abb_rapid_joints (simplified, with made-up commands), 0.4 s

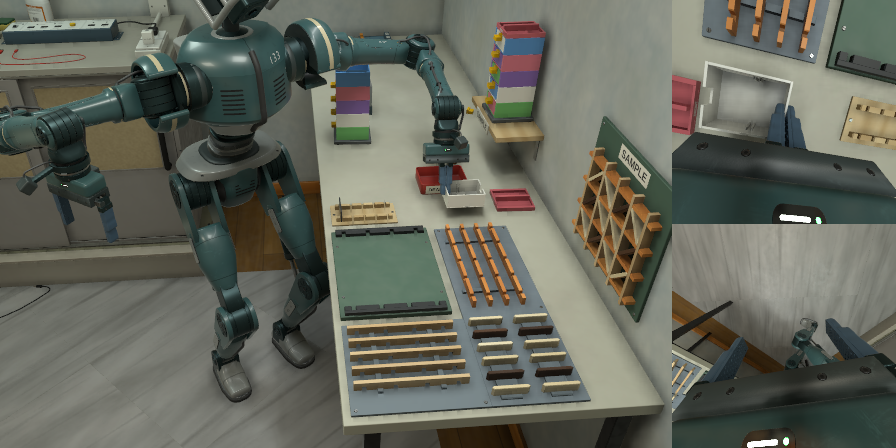R joints 108 90 -86 104 -85 111 -101, 343 -488 246, 0 0 -100, -90 -43 -1, 110. L joints 45 78 -55 110 80 -63 -2, 445 358 65, 30 -19 -93, -52 -85 0, 2. Torso joints 364. Base. Camera 1427 -649 960, -67 45 -59, 57 82 -1
T_ROB_R: MoveAbsJ [107.8,90.4,-86.4,103.8,-84.6,110.5,-100.9], v10, fine, tool0;
T_ROB_R: g_MoveTo 110.0;
T_ROB_L: MoveAbsJ [45.4,78.4,-55.1,110.5,79.9,-63.5,-1.6], v10, fine, tool0;
T_ROB_L: g_MoveTo 1.7;
Set_torso [364.2];
Set_base [0.0,0.0,0.0];

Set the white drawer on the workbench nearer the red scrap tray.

T_ROB_L: MoveAbsJ [44.3,78.0,-55.7,110.1,78.9,-62.1,-1.5], v30, fine, tool0;
T_ROB_L: g_MoveTo 0.3;
Set_base [0.1,-0.1,0.0];
